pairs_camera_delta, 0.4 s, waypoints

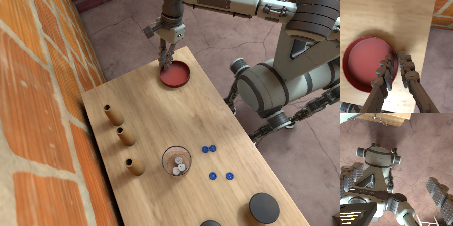R 173 -431 493, 10 40 91, -40 -82 40, 116. L -19 -183 755, -13 61 78, -72 -60 34, 12. Camera 641, -10 -40 -91

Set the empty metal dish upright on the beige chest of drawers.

R: position x=+0 y=+0 z=+0 | L: position x=-1 y=-4 z=-9 rotation rx=+0.2 ry=+0.0 rz=+0.0 grip=+1
